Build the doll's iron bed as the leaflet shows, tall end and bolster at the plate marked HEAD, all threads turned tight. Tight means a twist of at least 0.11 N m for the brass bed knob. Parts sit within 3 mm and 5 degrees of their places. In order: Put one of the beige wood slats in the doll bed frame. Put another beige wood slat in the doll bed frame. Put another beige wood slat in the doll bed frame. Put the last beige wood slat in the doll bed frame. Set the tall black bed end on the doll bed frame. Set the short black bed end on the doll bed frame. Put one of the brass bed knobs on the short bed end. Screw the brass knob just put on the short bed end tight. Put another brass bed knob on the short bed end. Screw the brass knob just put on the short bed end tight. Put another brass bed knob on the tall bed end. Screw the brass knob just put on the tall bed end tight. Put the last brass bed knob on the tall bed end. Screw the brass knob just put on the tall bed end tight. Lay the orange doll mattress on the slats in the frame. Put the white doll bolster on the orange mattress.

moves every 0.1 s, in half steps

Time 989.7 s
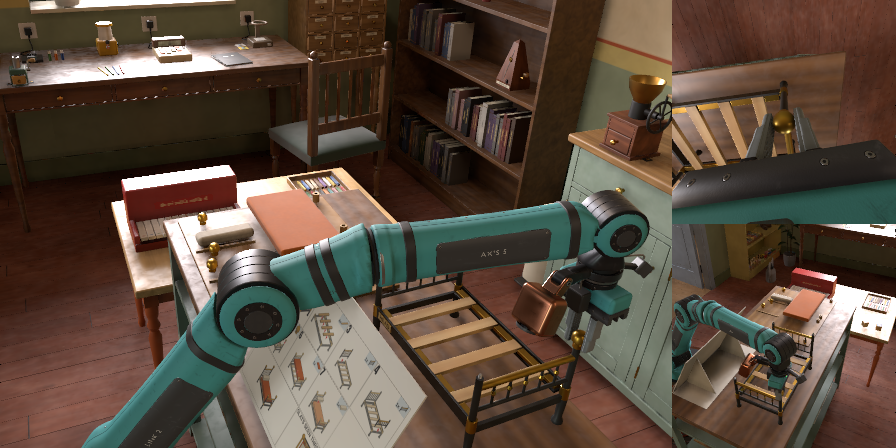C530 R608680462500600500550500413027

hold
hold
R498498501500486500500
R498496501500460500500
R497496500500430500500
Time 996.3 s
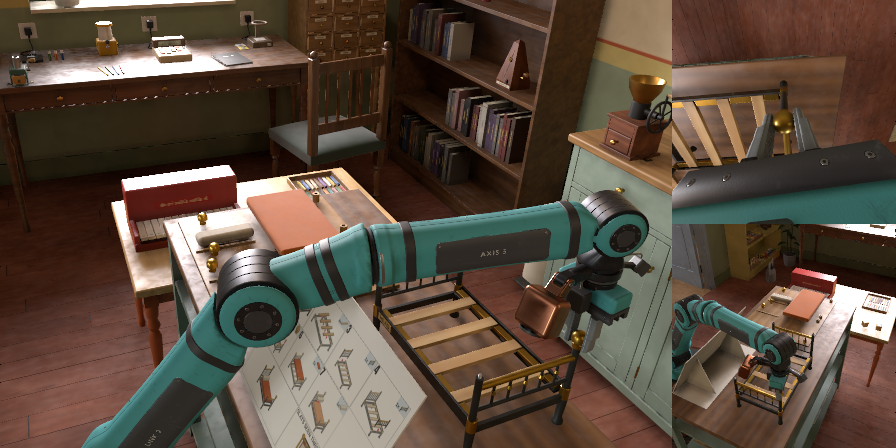C530 R608680462500600500552500415026

hold
hold
hold
R497494500500500500510
hold
hold
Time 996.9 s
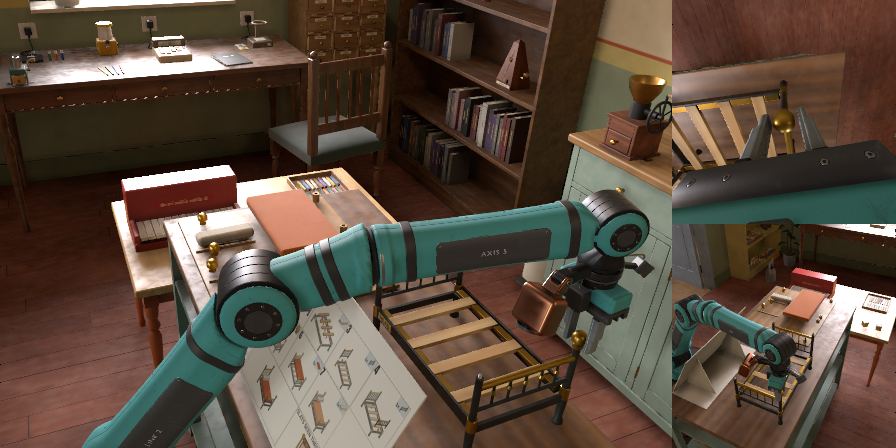C530 R608679462500600500550500413036

R497498503
R497498503500486500500
R497498503500460500500
R497496500500430500500
R497496500500404500500
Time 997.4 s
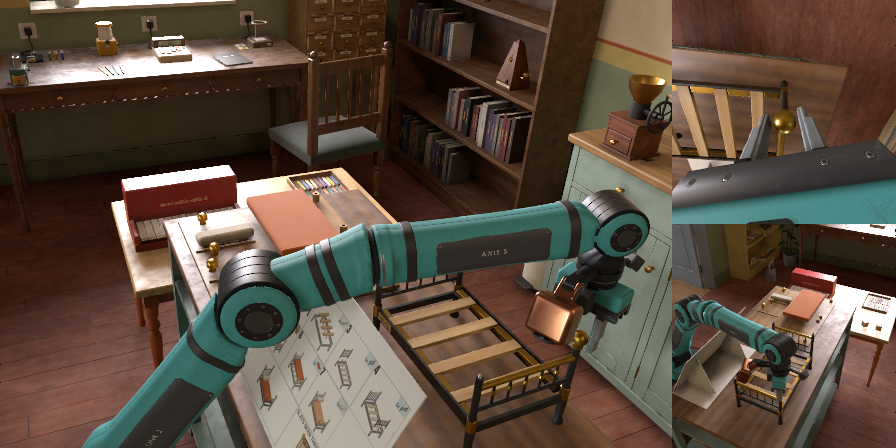C530 R608679462500600500573500432036

R497496500502386499500
R497498500502378499500
R497498500499376498500
R496496501499378498500
R496496501499378498500
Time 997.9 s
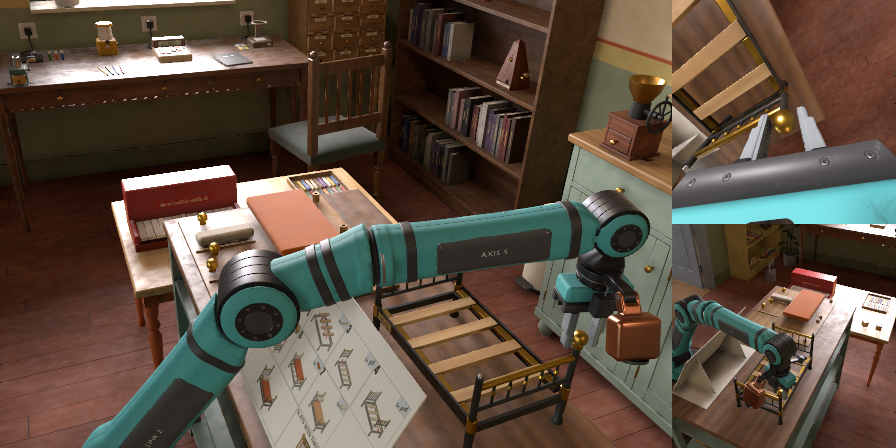C530 R608679462500600500598500521036

R497496500500378500500
R497496500500378500500
R498498501502378499500
R496496501500378497500
R496496501500376497500
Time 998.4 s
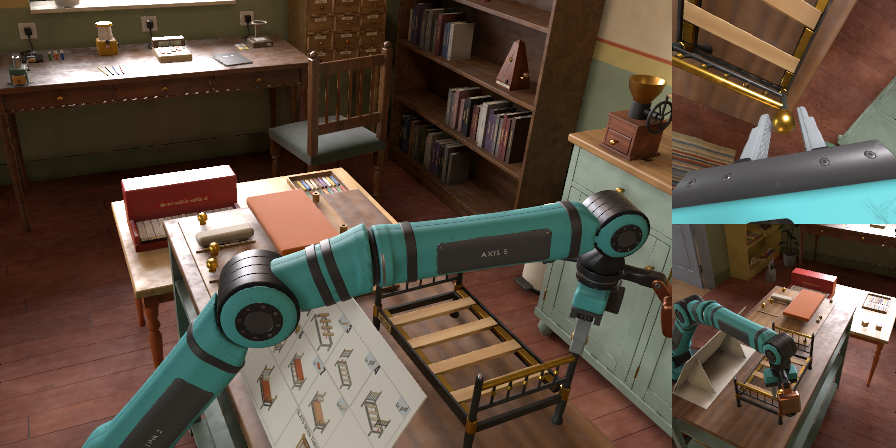C530 R608679462500600500537500593036

R497496500500376500500
R498498501500378500500
R497498500500378500500
R496496501502378499500
R497494500502378499500
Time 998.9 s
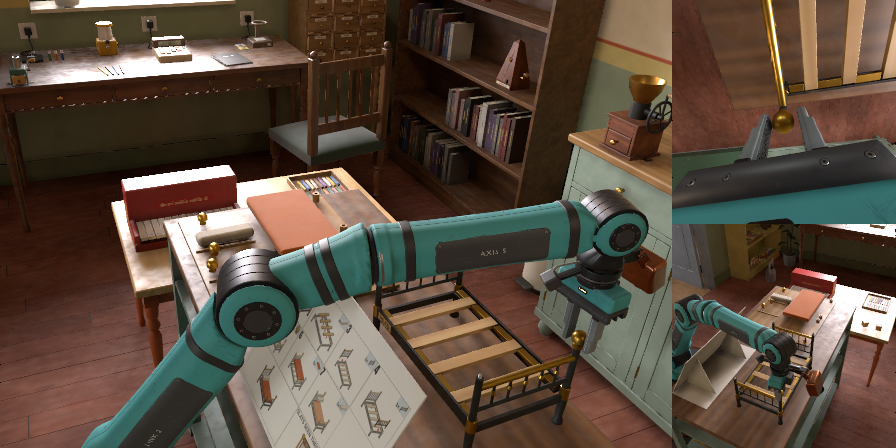C530 R608679463500600500443500582036

R497496500500378500500
R497498500500378500500
R497498500500376500500
R497496500500376500500
R498496501500378500500
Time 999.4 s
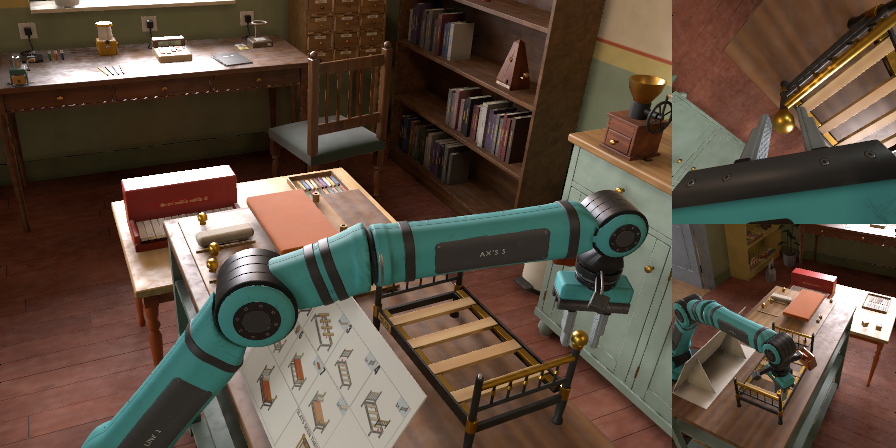C530 R608679462501600500400501498036

R498496501500388500500
R498498501500404500500
R497498500498432501500
R497496500498464501500
hold
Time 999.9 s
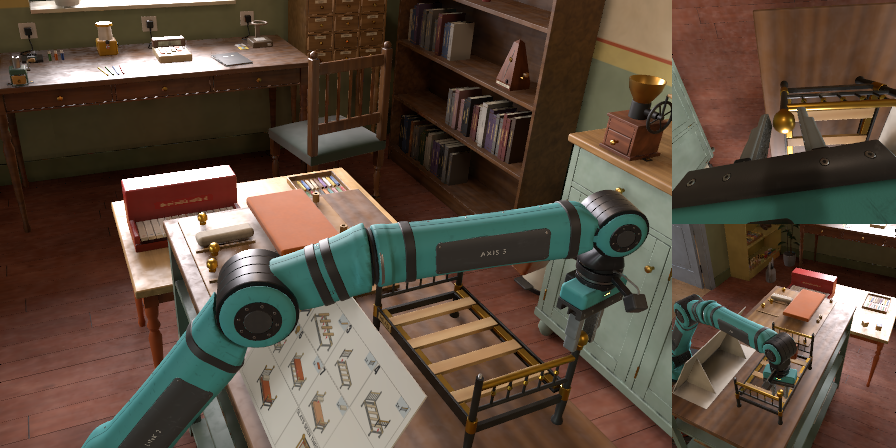C530 R608679462500600500418500443036

hold
hold
R496498501500500500464
hold
hold
hold
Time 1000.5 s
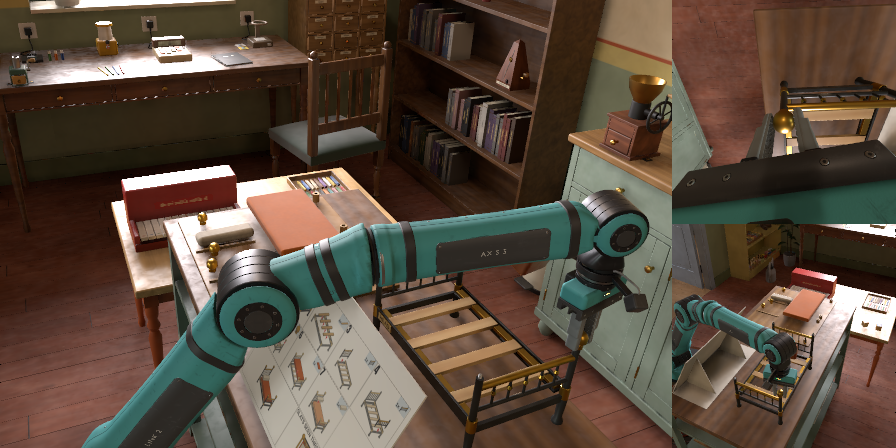C530 R608679462500600500418500443026

R497496500500506500500
R497496500500526500500
R497496500500552500500
R497496500500584500500
R496496501500604500500
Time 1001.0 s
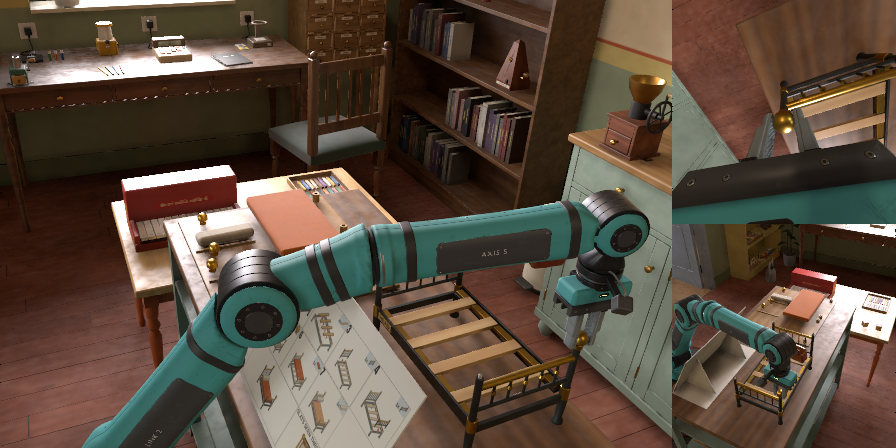C530 R608679462500600500403500477026

R496496501500616500500
R496496501500618500500
R497496500500620500500
R497496500500620500500
R497496500500620500500
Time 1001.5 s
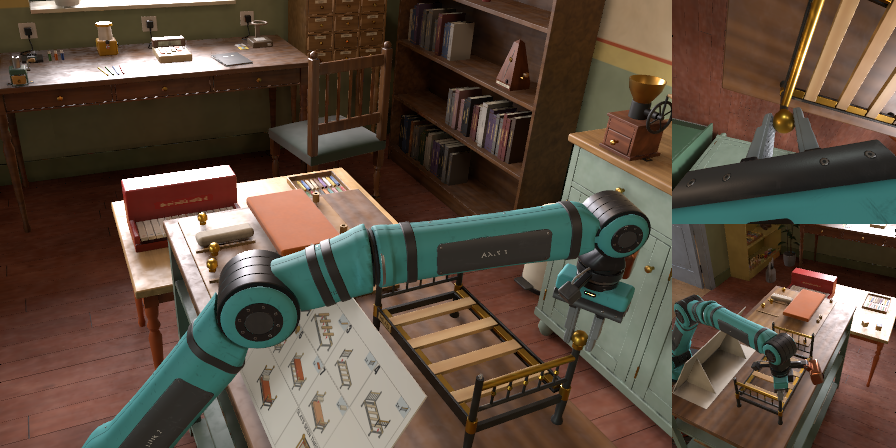C530 R608679462500600500425499566026

R496496501499620498500
R496496501499620498500
R496496501499620498500
R498496501500620500500
R498496501500620500500
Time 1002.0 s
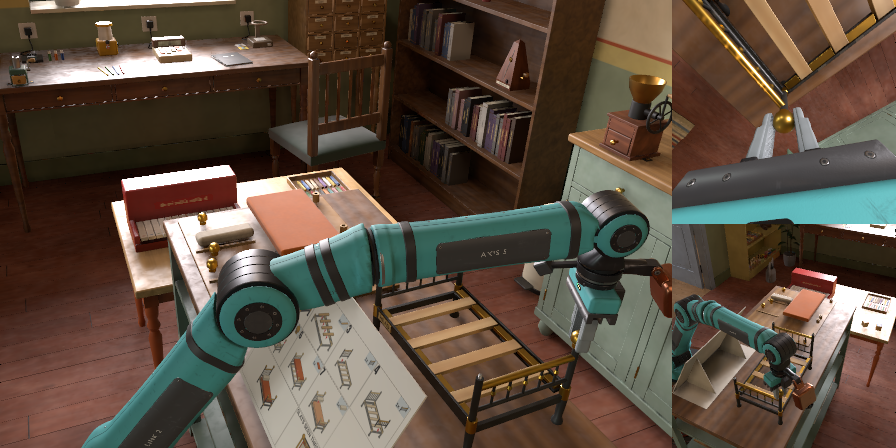C530 R608679462500600500511500599026

R498496501500620500500
R496496501499620498500
R496496501500620500500
R496496501500620500500
R497496500500620500500
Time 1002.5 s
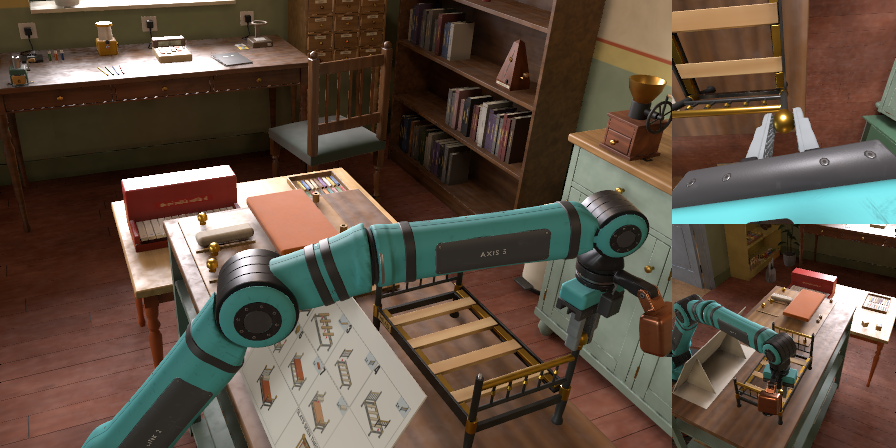C530 R608679462500600500583500556026

R497496500500620500500
R498496501500620500500
R498496501500622500500
R498496501500622500500
R497496500500620500500
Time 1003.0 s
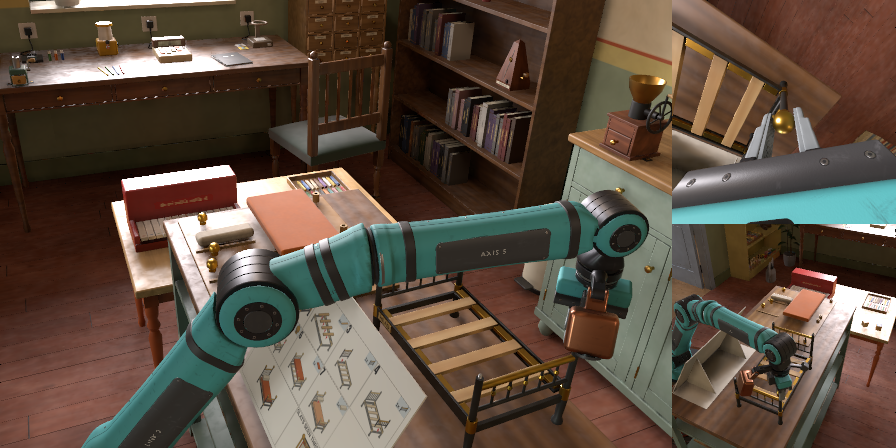C530 R608679462500600500590500455027

R497496500500604500500
R496496501501584502500
R496496501501552502500
hold
R497496500
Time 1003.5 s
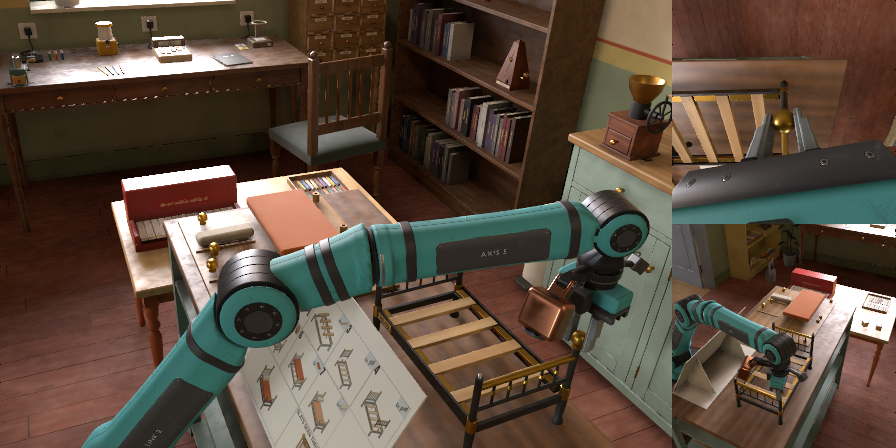C530 R608679462500600500559500419026

R497496500500502500500
hold
R497496500499502498515
hold
hold
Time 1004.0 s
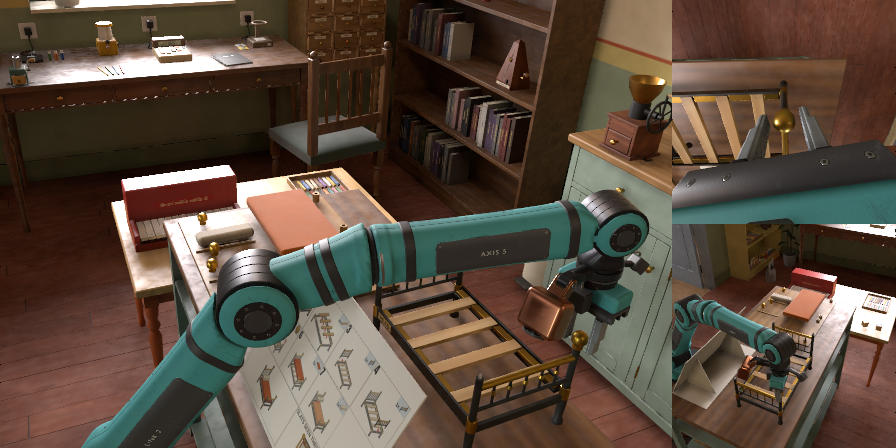C530 R608679462500600500558500419041

hold
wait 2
R497484503
R496468501
R493452504500496500500
R484444509502492499500
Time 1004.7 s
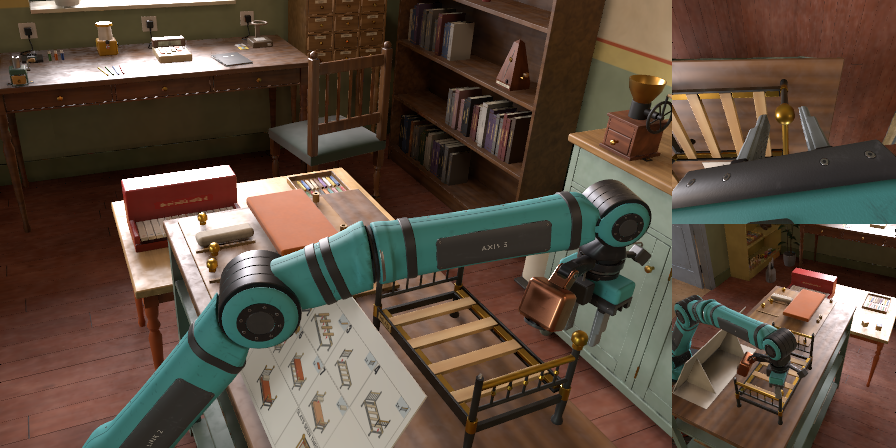C530 R608674463500600500559500419041

R459446526500476494500
R432452544501458492500
R408464559500444487500
R396478566501436486500
R392488570500434484500
